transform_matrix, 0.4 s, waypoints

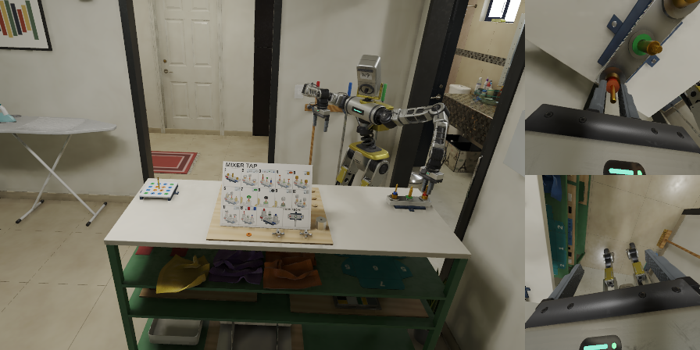R 404 7 263, 0 0 -100, 0 -100 0, 110. L 157 667 89, 1 0 -100, -4 -100 0, 22. Base. Camera 1628 1704 927, -39 -81 -44, -90 43 3
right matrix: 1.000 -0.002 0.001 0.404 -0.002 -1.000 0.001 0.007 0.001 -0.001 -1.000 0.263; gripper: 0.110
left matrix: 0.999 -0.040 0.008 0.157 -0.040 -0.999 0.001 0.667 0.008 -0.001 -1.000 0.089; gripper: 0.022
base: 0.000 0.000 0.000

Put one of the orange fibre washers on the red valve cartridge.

right matrix: 1.000 -0.002 0.000 0.404 -0.002 -1.000 0.000 0.008 0.000 0.000 -1.000 0.263
left matrix: 0.999 -0.040 0.003 0.156 -0.040 -0.999 -0.002 0.667 0.003 0.002 -1.000 0.088; gripper: 0.037
